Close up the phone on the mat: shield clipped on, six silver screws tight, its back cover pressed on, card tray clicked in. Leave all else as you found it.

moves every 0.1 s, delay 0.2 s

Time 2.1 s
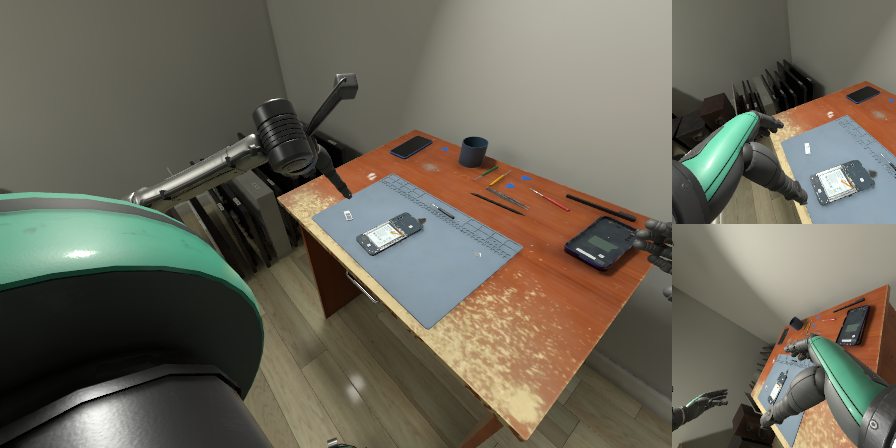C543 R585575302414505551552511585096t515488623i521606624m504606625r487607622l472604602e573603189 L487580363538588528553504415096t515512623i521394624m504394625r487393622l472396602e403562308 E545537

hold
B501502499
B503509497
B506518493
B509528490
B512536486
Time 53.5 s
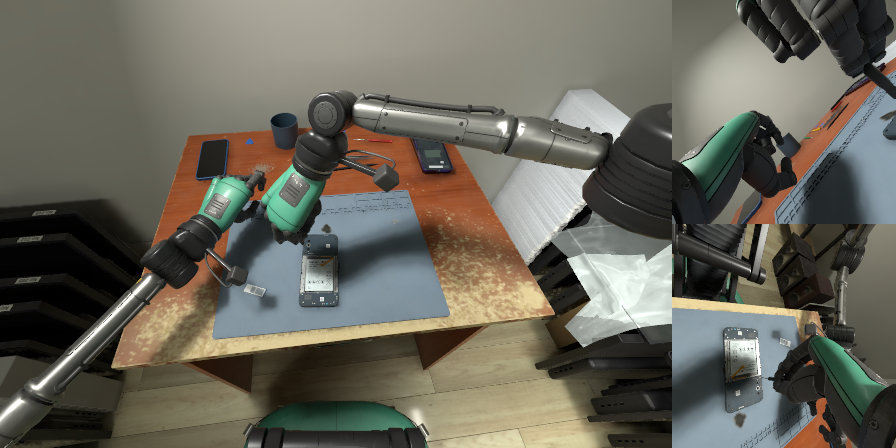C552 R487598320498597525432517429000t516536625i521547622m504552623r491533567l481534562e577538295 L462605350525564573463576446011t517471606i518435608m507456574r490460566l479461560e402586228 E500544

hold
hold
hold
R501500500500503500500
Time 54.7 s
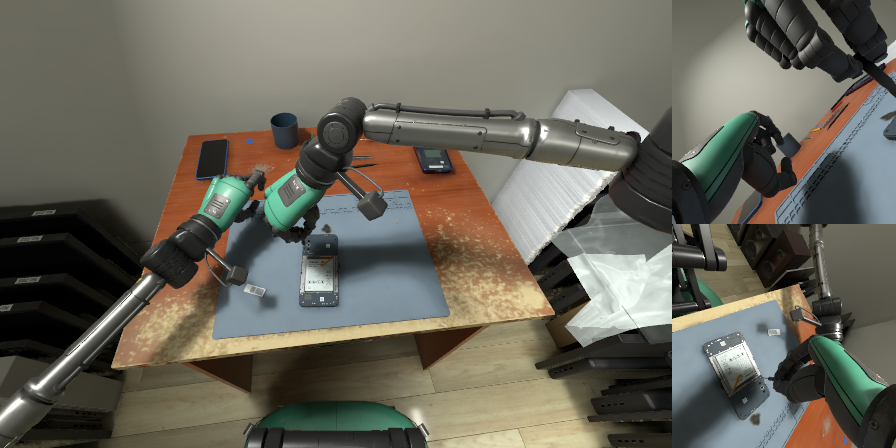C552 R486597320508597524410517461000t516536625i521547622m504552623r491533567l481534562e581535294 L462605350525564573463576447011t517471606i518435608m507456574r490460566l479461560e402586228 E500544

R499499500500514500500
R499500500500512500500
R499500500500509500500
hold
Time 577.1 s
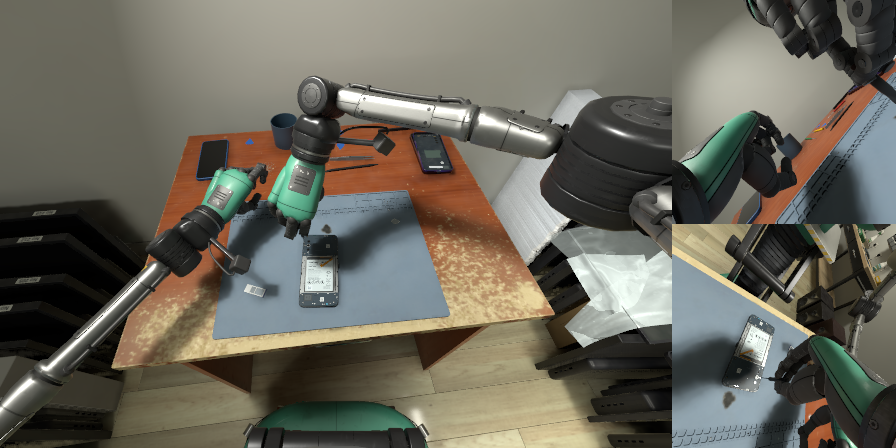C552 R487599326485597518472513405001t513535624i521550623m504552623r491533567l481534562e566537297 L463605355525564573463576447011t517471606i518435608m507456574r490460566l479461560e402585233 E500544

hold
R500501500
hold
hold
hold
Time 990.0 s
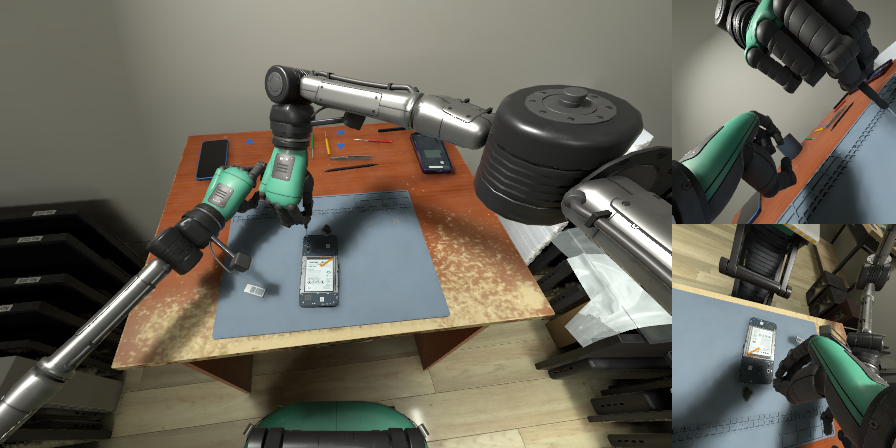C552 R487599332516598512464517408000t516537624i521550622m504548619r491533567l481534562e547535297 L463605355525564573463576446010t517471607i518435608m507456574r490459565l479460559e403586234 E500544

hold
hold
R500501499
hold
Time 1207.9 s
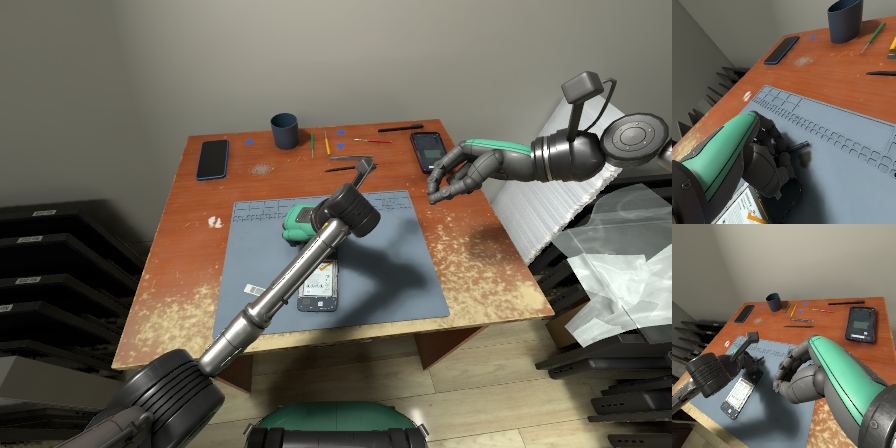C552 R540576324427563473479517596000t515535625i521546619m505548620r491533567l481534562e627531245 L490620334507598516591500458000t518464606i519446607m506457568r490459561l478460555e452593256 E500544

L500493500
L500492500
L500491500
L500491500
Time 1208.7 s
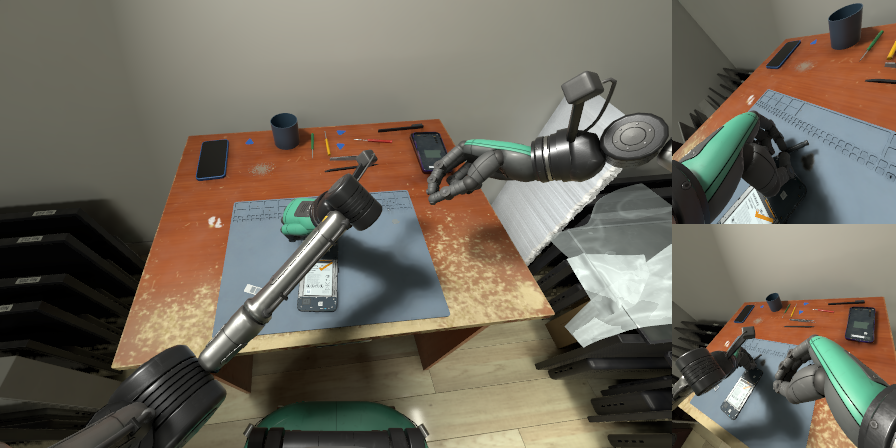C552 R540576324427563473479517596000t515535625i521546619m505548620r491533567l481534562e627531245 L490615334507598516591500458000t518464606i519446607m506457568r490459561l478460555e453593257 E500544

hold
hold
L500494500
L500489499
L502484499501503498500
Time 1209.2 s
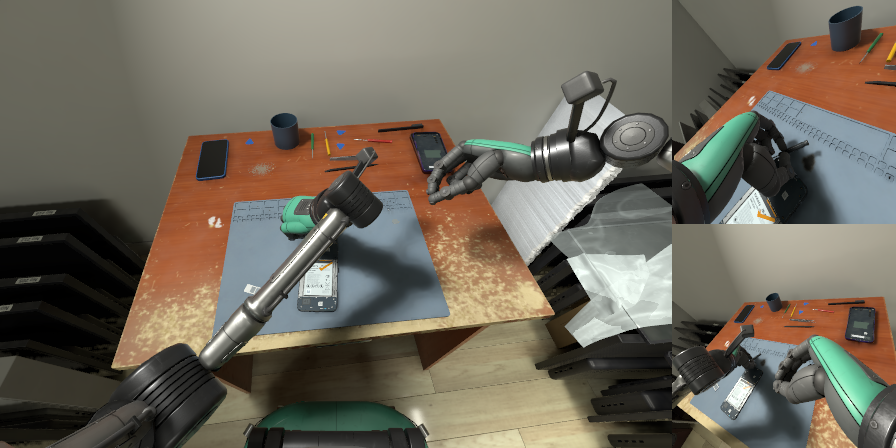C552 R540576324427563473479517596000t515535625i521546619m505548620r491533567l481534562e627531245 L490614334507598516591500458000t518464606i519446607m506457568r490459561l478460555e453593257 E500544

L504484498502506496500
L506488496504510494500
L508494495505513492500
L510497495506515491500
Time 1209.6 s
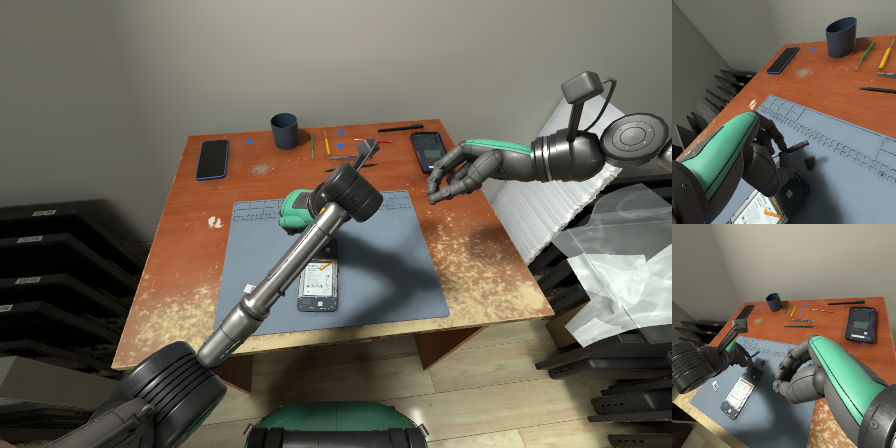C552 R540576324427563473479517596000t515535625i521546619m505548620r491533567l481534562e627531245 L491608334512598517588498453000t518464606i519446607m506457568r490459561l478460555e451593257 E500544

L511497495506516490500e480506486
L511497495506516490500e478505487
L510497495506516490500e474503489
L510497495506516490500e475502488
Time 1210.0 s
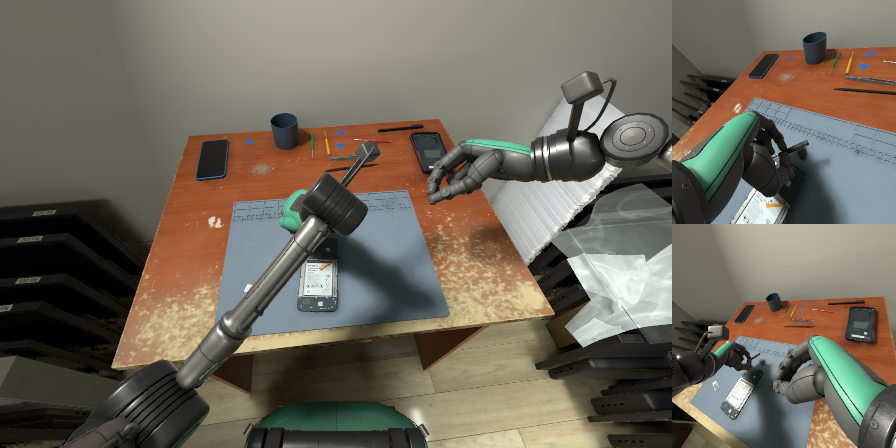C552 R540576324427563473479517596000t515535625i521546619m505548620r491533567l481534562e627531245 L495607332528594521576492435000t518464606i519446607m506457568r490459561l478460555e444596251 E500544

L510497495507516490500e477501487
L510498496507515490500
L510498496506515491500
L510497496506516491500
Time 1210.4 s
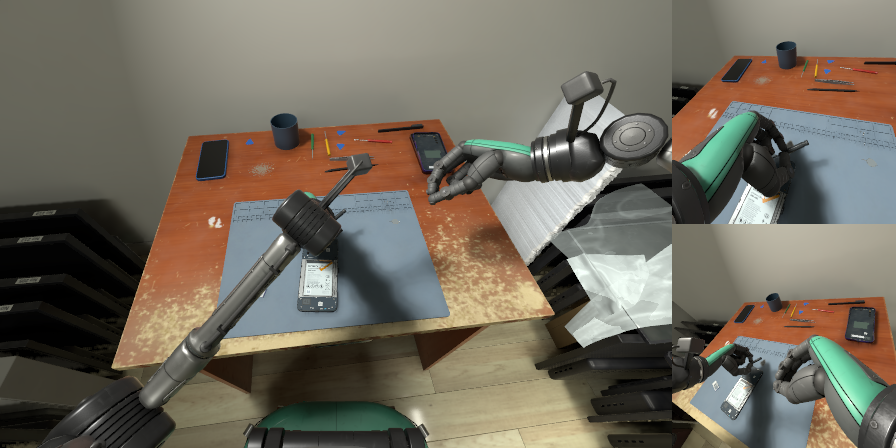C552 R540576324427563473479517596000t515535625i521546619m505548620r491533567l481534562e627531245 L501605330547586521556489418000t518464606i519446607m506457568r490459561l478460555e435596246 E500544

L510497496506516490500
L510497496506516490500
L510498496506515490500
L511498496506515490500t501497499m500499499r500499499
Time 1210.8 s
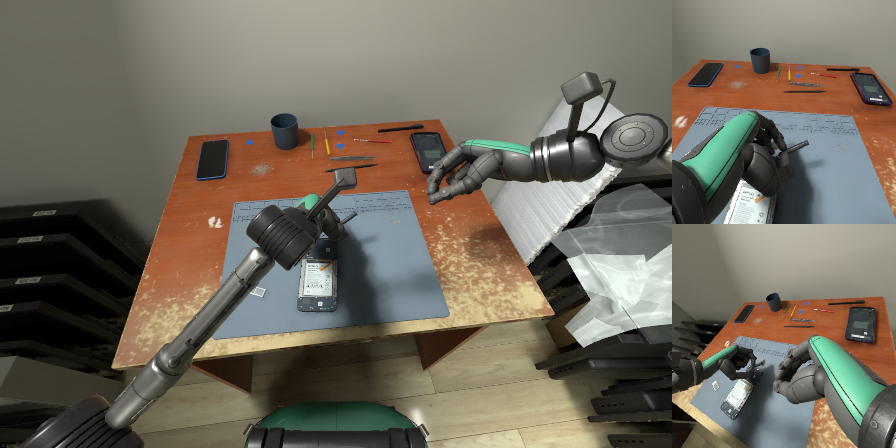C552 R540577324427563473479517596000t515535625i521546619m505548620r491533567l481534562e627531245 L505604328560578516538490408000t518464606i519446607m506457568r490459561l478460555e427596242 E500544

L510498497506515490500i500503499m500499498l500500499
L510497497506516490500t501496499m500499498r499499498l500499498e478492502
L510497497506515490500t501496498i500504498m500500497r499499497e479491505
L509498497505513492500m500500497l500499498
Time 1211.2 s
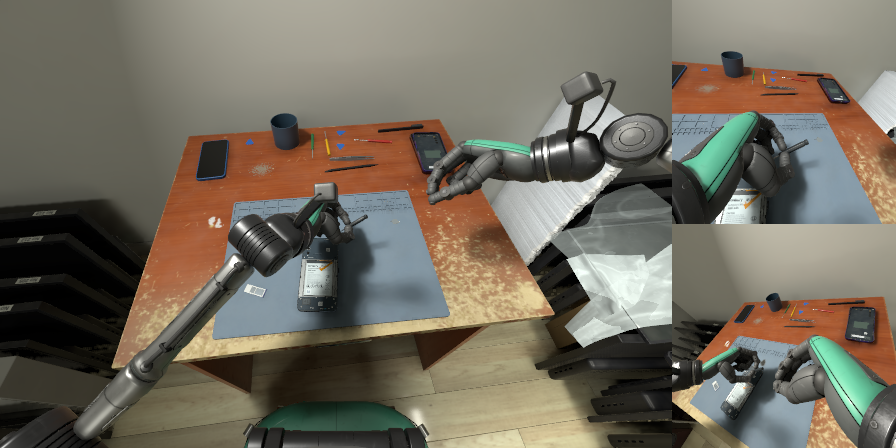C552 R540577325427563473479517596000t515535625i521546619m505548620r491533567l481534562e627531245 L511603326574567507514495401000t518464606i519446608m506456566r490458559l478459554e420594241 E500544

L506498498504509494500t501496498r500499498
L503499499502505497500
Lt500498499i500502499m500500501
Lm500500502r500501502l501501501
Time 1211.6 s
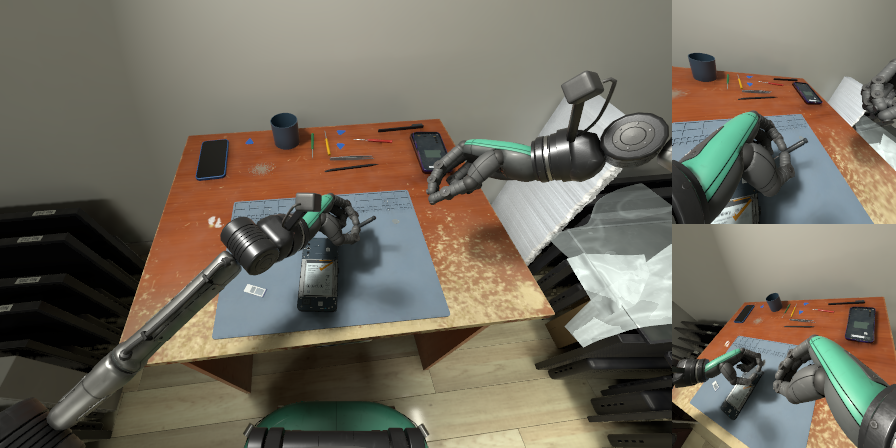C552 R540576324427563473479517596000t515535625i521546619m505548620r491533567l481534562e627531245 L514602325580561500500500400000t519463606i519446608m506456564r490457557l478458552e415591243 E500544

Lm500500503l501501502
Lt500498500r500501503
Rt501495500i500504502m500505503
Rt502492501
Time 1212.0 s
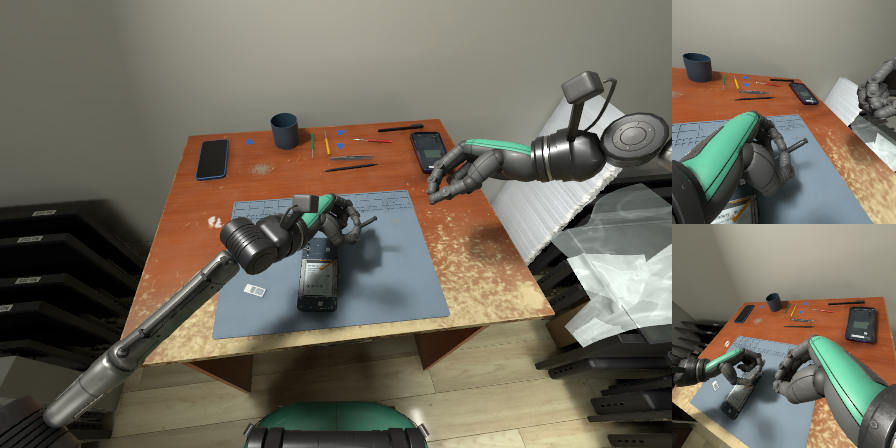C552 R540576324427563473479517596000t515535625i521546619m505548620r491533567l481534562e627531245 L514602325580560500499500400000t519463606i519446608m506456566r490458559l479459553e415591243 E500544

Rt502492501i500504502m499505503 Lt500498499m500500502l500500501
Rt500491501m499504502
Rt499492500i500502501m499504502
Rt499493500m499503502
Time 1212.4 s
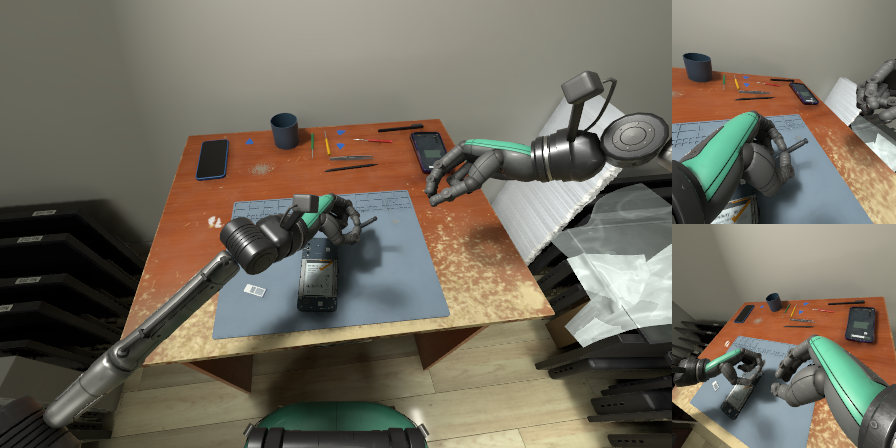C552 R540576324427563473479517596009t517528626i521550621m505553623r491533567l481534562e627531245 L514602325580560500500500400000t519463606i519446608m506456567r490458560l478459554e415591243 E500544

Rt499493500
Rt499492500i500501501
Rt499493499
Rt499494499i500501501
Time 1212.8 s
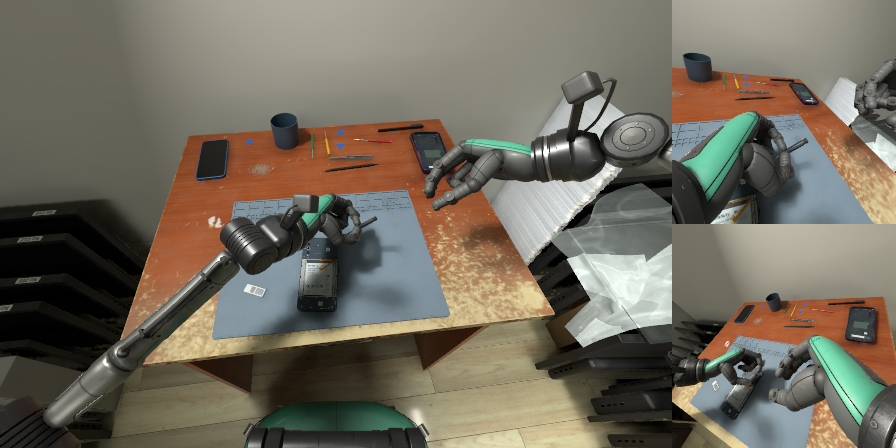C552 R540576324427563473479517596021t516519626i521552622m504557625r491533567l481534562e627531245 L514602325580560500500500400000t519463606i519446608m506456568r490458560l478459555e415591243 E500544

Ri500501501
Ri500502501
Ri500502501
Rt500503500i500496499m501494497
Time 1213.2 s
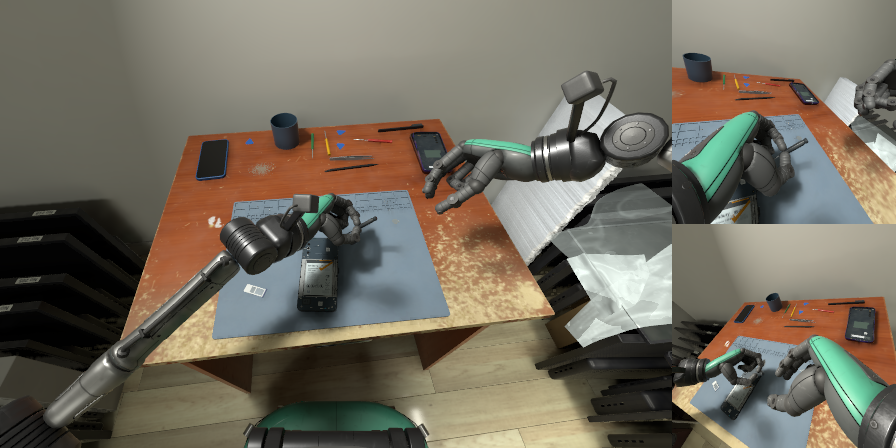C552 R540576324427563473479517596030t515512625i521555624m504557625r491533567l481534562e627531245 L514602325580560500500500400000t519463606i519446608m506456568r490458560l478459555e415591243 E500544

Ri500496499
Ri500496499m500494497
hold
Rt500501500
hold
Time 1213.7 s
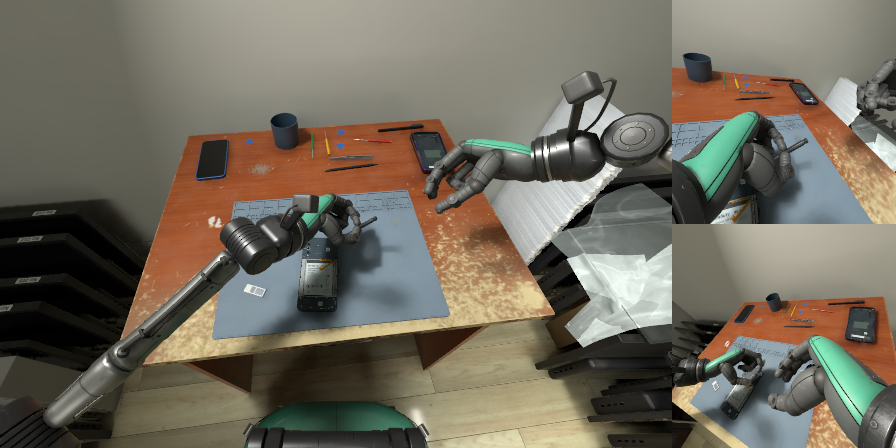C552 R540576324427563473479517596022t515514625i521550623m504551622r491533567l481534562e627531245 L514602325580560500500500400000t519463606i519446608m506456568r490458560l478459555e415591243 E500544

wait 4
R493506501
R485513503499499499500
R474521506498498498500
R469525507497497497500e487507532
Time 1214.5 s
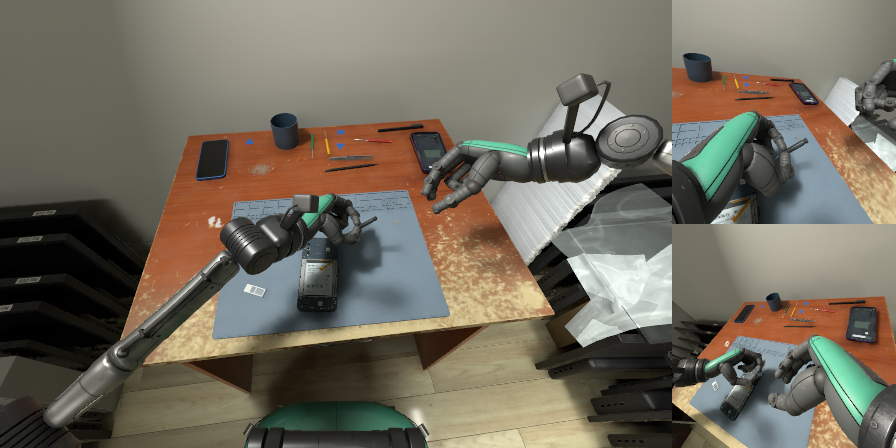C552 R536580325428563472478518596020t515515625i521550623m504550622r491533567l481534562e626532247 L514602325580561500500500400000t519463606i519446608m506456568r490458560l478459555e415591243 E500544

R471524506e487506529
R479517505499498498500
R489509502
hold
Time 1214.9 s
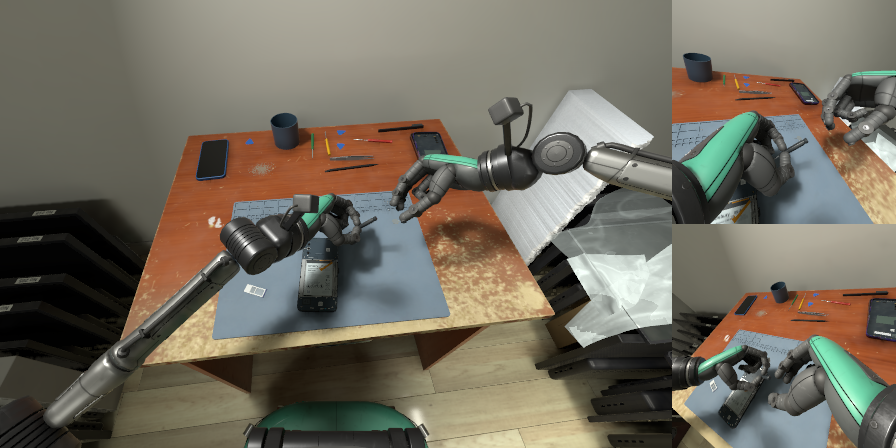C552 R527588327430564468476522595020t515515625i521550623m504550622r491533567l481534562e622535258 L514602325580560499500500400000t519463606i519446608m506456568r490458560l478459555e415591243 E500544

hold
hold
R497502499
R494503499
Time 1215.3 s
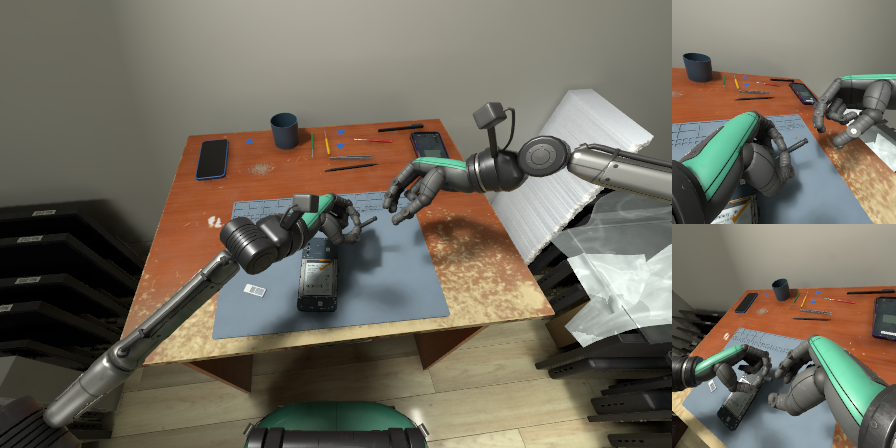C552 R526588327431565467475522594020t515515625i521550623m504550622r491533567l481534562e621535259 L514602325580560500500500400000t519463606i519446608m506456568r490458560l478459555e415591243 E500544

R491506498500500499500
R489507498
R487509498500501499500
R488509498
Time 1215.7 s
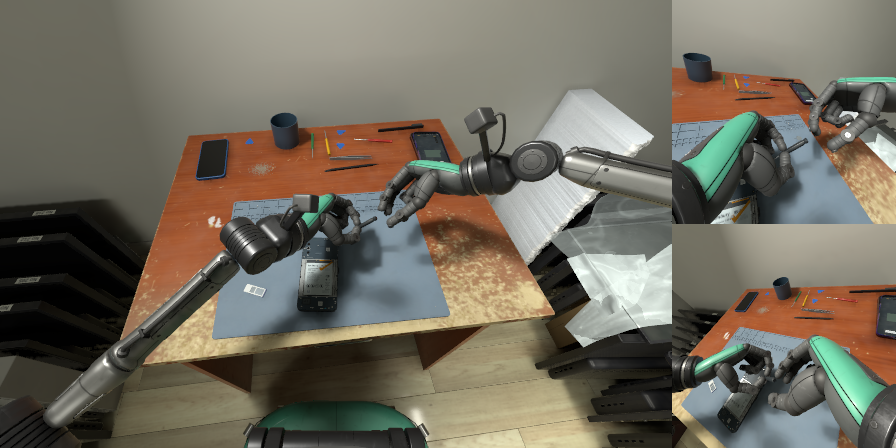C552 R522591327432565467476522594020t515515625i521550623m504550622r491533567l481534562e620536261 L514602325580560500500500400000t519463606i519446608m506456568r490458560l478459555e415591243 E500544

R489508498
R492507498
R495504498
hold
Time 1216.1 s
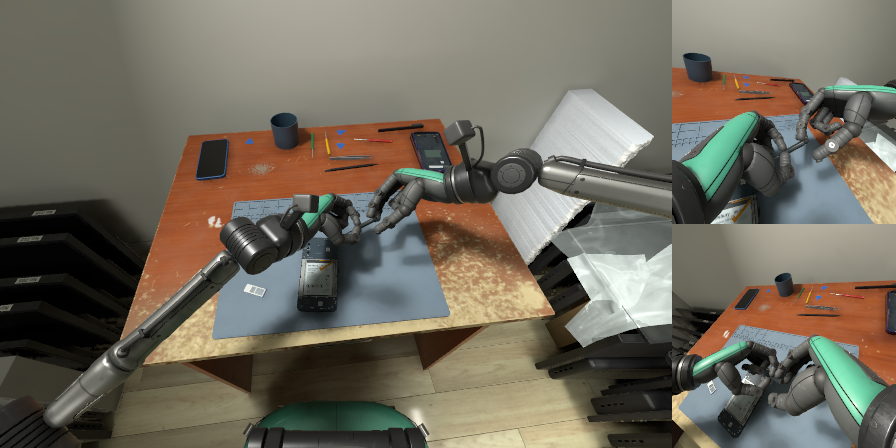C552 R518594326431565468476522595020t515515625i521550623m504550622r491533567l481534562e618537264 L514602325580560500500500400000t518463606i519446608m506456568r490458560l478459555e415591243 E500544

R500500498
hold
Ri500499500
Ri500499499
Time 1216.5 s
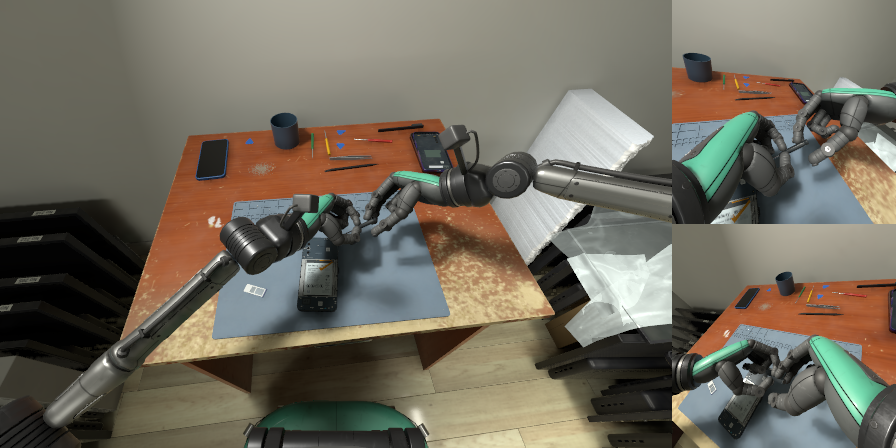C552 R518594326431565468477522595020t515515625i521550623m504550622r491533567l481534562e618537264 L514602325580560500499500400000t518464606i519446608m506456568r490458560l478459555e415591243 E500544

Rm501500500
Rt500510499
hold
Rt500509500
